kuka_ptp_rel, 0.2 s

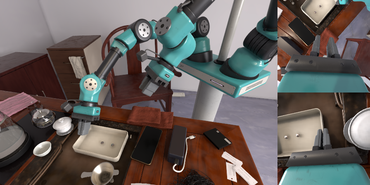R joints -7 82 48 -159 -23 -62, 885 85 770, 45 48 -75, 73 -68 0, 3. L joints -5 34 108 93 -13 71, 635 163 928, 61 -11 -78, -17 -99 0, 22. Camera 847 534 1204, -36 -75 -56, -88 46 -5

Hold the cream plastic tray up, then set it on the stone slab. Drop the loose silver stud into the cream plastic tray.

R: PTP_REL {A1 0.00, A2 0.00, A3 -0.05, A4 -0.13, A5 -0.03, A6 0.13}
R: GRIP(4.7)
L: PTP_REL {A1 0.00, A2 -0.04, A3 0.05, A4 -0.04, A5 0.00, A6 0.04}
